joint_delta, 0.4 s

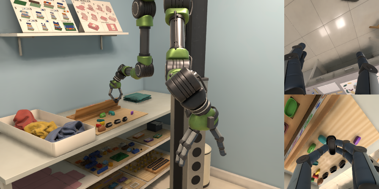R joints 82 -6 94 38 -78 103, 192 -571 131, -1 0 -100, -98 18 1, 15, tips 0 -16 145, 12 17 146, -12 17 146. L joints 65 32 67 -39 -113 -76, 253 740 270, 0 0 -100, -100 0 0, 126, tips 0 75 145, 12 -74 147, -12 -74 147. Torso joints 815. Base. Camera 662 1355 632, -33 -92 -23, -94 34 -1

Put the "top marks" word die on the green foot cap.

R397612404350699885485t500510496i500492497m500492497 B500500500
